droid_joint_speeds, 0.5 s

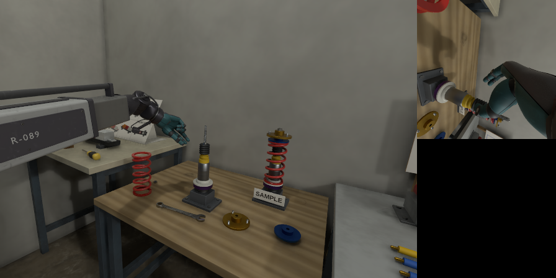R joints -6 96 117 -40 -56 -17, 769 -57 257, 12 -76 -64, 97 24 -10, 56, tips 15 11 122, 23 82 123, 7 82 123, -8 30 70, -18 31 62. Torso joints 561. Camera 48 -447 454, 91 35 -22, 37 -93 5

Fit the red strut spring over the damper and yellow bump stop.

[-0.06, 0.12, 0.008, 0.60, -0.22, 0.18, 0.00, 0.000, -0.033, -0.002, 0.000, 0.032, -0.008, 0.000, 0.034, -0.002, 0.001, 0.003, 0.012, -0.001, 0.001, 0.008, 0.000]
